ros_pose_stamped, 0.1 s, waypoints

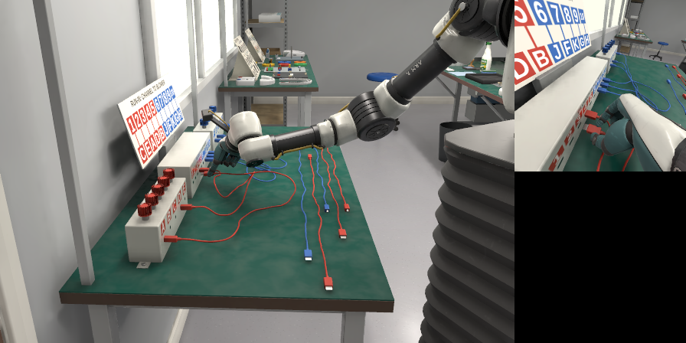R 403 -700 51, 42 -29 -86, -51 -86 5, 5, tips 16 33 124, 16 59 125, 7 45 63, -10 43 56, -22 42 51. Base. Camera 834 468 507, -41 -84 -35, -89 45 -1
pose: {position: {x: 0.4031, y: -0.6996, z: 0.0514}, orientation: {x: 0.932, y: -0.250, z: 0.248, w: 0.091}}
gripper: {position: 0.0045}
thumb: {thumb_x: 0.0158, thumb_y: 0.0326, thumb_z: 0.1243}
index: {index_x: 0.0158, index_y: 0.0589, index_z: 0.1252}
middle: {middle_x: 0.0066, middle_y: 0.0454, middle_z: 0.0628}
ring: {ring_x: -0.0099, ring_y: 0.0428, ring_z: 0.0560}
little: {little_x: -0.0220, little_y: 0.0422, little_z: 0.0510}
base: {forward: 0.0000, left: 0.0000, turn_left: 0.000}

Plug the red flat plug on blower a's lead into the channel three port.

pose: {position: {x: 0.4064, y: -0.7015, z: 0.0494}, orientation: {x: 0.928, y: -0.248, z: 0.266, w: 0.084}}
gripper: {position: 0.0000}
thumb: {thumb_x: 0.0168, thumb_y: 0.0421, thumb_z: 0.1218}
index: {index_x: 0.0175, index_y: 0.0492, index_z: 0.1220}
middle: {middle_x: 0.0065, middle_y: 0.0446, middle_z: 0.0632}
ring: {ring_x: -0.0099, ring_y: 0.0430, ring_z: 0.0557}
little: {little_x: -0.0216, little_y: 0.0422, little_z: 0.0511}
base: {forward: 0.0000, left: 0.0001, turn_left: 0.000}
